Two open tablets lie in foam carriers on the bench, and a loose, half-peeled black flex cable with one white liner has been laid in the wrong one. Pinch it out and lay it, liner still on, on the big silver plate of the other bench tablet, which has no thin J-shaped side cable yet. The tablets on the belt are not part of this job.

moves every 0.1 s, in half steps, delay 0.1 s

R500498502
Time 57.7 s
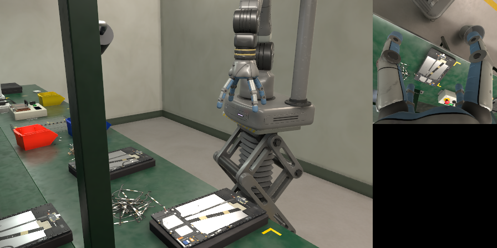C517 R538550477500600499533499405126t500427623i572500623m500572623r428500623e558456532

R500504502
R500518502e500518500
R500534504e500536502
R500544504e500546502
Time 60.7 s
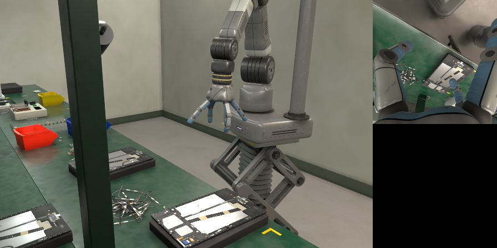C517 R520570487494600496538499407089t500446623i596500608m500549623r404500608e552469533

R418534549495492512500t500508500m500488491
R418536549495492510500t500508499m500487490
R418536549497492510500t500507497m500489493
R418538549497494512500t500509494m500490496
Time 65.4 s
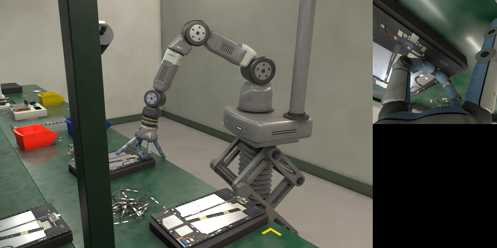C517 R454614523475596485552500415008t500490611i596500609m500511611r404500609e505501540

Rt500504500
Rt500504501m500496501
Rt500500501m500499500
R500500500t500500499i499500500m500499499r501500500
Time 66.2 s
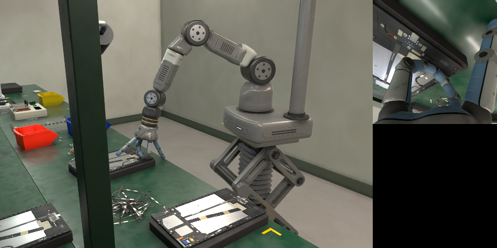C517 R454613523475596485552500415000t500493610i594500611m500506610r406500611e505501540

R502480502
R502480502i499500500r501500500
R502482502
R500488502
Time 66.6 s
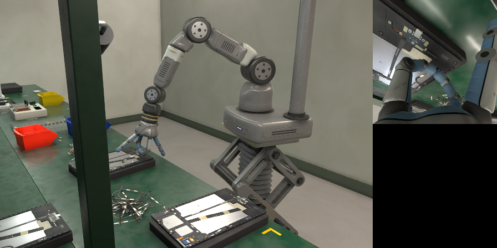C517 R455610523475596485552500415000t500493610i593500611m500506610r407500611e507499540

Ri499500501r501500501
hold
hold
R504484498
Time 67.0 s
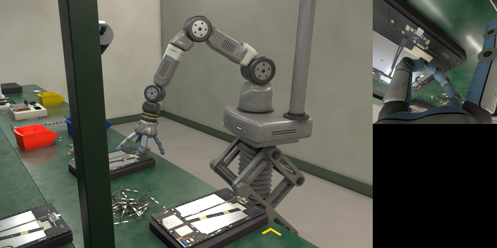C517 R454609523475596485552500415000t500493610i592500612m500506610r408500612e507498540

R509470491
R520464478
R533466463
R548470448
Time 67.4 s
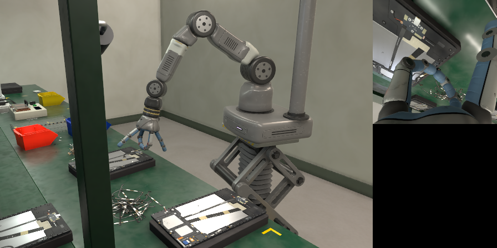C517 R457603520475596485552500415000t500493610i592500612m500506610r408500612e510494539

R558476435
R564480426500502500500
R569486422502502498500
R571490417502502496500
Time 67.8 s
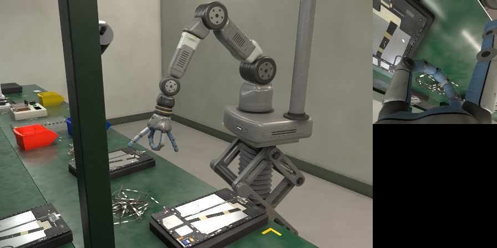C517 R470598504475596485551500414000t500493610i592500612m500506610r408500612e518488531

R571492417502504496500
R571496417502504496500
R571498417502504496500
R571500419502504496500
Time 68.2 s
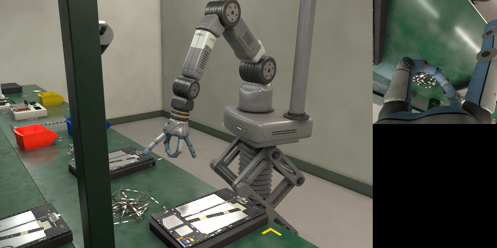C517 R486598486478597488550500413000t500493610i592500612m500506610r408500612e527486520

R571502419500504496500
R571506419500504496500
R569510420502504496500
R566514424502504496500
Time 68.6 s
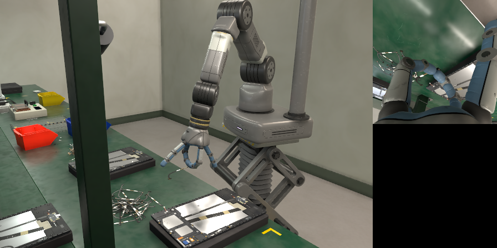C517 R502599467480597490547500412000t500493610i592500612m500506610r408500612e535488509

R558516433
R547518446500502498500
R538518456500502496500
R529514467
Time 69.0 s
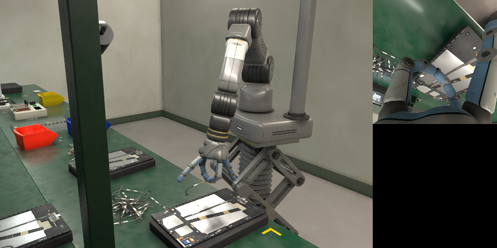C517 R514603453482598491545501411000t500493610i592500612m500506610r408500612e541494500

R520510478
R511504491500500500500
hold
hold
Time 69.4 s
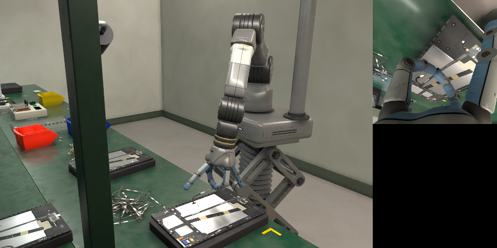C517 R517606449483598492545500411000t500493610i592500612m500506610r408500612e543498496

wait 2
R500502502
R500508502
R500512504
R500514504
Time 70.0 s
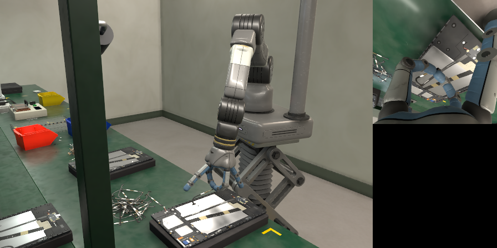C517 R517607449483598491545500411000t500493610i592500612m500506610r408500612e543499496

R500516504
R500518502
R500516502500500498500
R500512504
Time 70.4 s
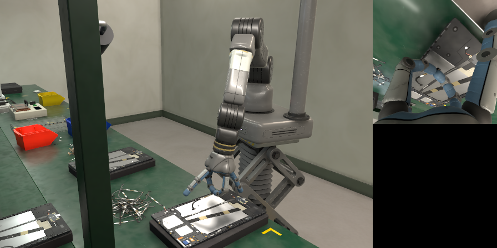C517 R517611449483598491545500411000t500493610i592500612m500506610r408500612e543502495

R500508504
R502504502
R502502500
hold
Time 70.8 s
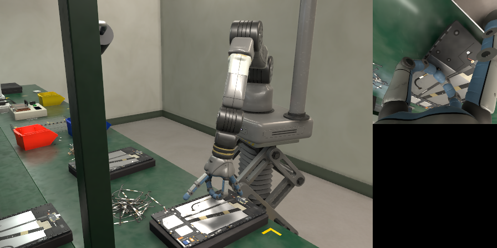C517 R517613449484598492545500411000t500493610i592500612m500506610r408500612e542503494

hold
hold
hold
Rm500499500
Rt500498500m500502500
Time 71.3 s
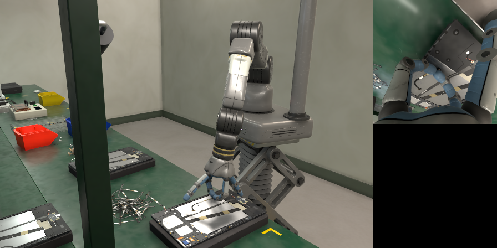C517 R517614449484598491545500411000t500493610i592500612m500506610r408500612e542504494

Rt500495500i501500500m500506500r499500500
Ri502500498r498500498
Rt500496501i503500498r497500498
Ri503500497r497500497
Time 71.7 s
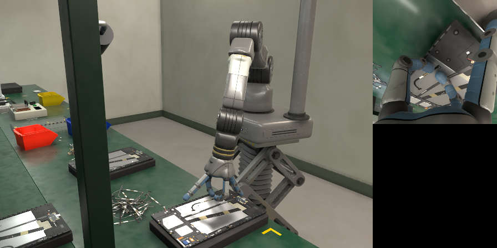C517 R517614449484598491545500411008t500489610i592500612m500511610r408500612e542504494

Ri502500498r498500498
R500494502i503500497r497500497
R500486502i502500498m500501501r498500498
R502478504t500497500i502500498m500503501r498500498
R502470504
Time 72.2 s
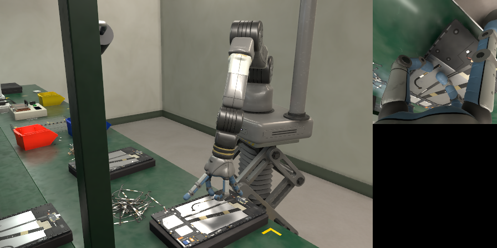C517 R517613449484598491545500411011t500488611i591500613m500512611r409500613e542503494

R505462506t500494500m500507500
R509454507t500495500
R513448509t500493500i504500497m500508500r496500497
R515444513
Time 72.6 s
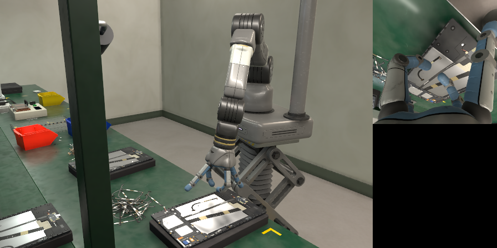C517 R518605450483598491545500411022t500482611i590500614m500517611r410500614e544497497

R517448513t500492500m500508500
R517458513i503500497r497500497
R515468513t500492501i503500497m500508501r497500497
R513474511i503500497r497500497
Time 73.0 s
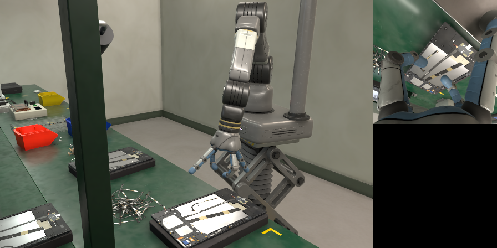C517 R521594452483598491545500411038t500474611i593500611m500525611r407500611e547489502

R509482507
R505492506t500499500m500502500
hold
hold
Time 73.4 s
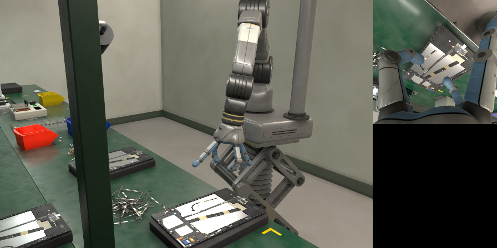C517 R523591453484598491545500411048t500469612i593500611m500531612r407500611e548486504

hold
hold
hold
hold
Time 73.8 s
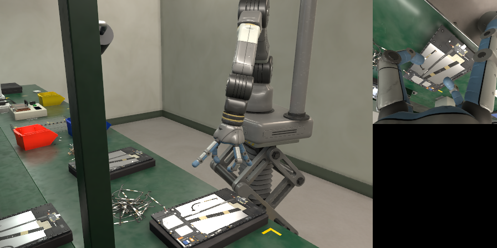C517 R523591453484598491545500411049t500469612i593500611m500531612r407500611e548486504

hold
hold
hold
hold
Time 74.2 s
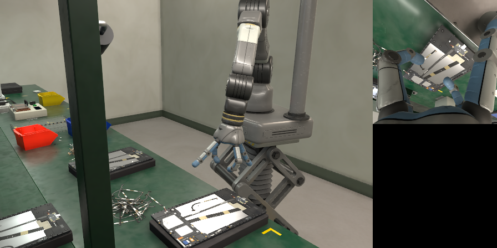C517 R523591453484598491545500411049t500469612i593500611m500531612r407500611e548486504

done
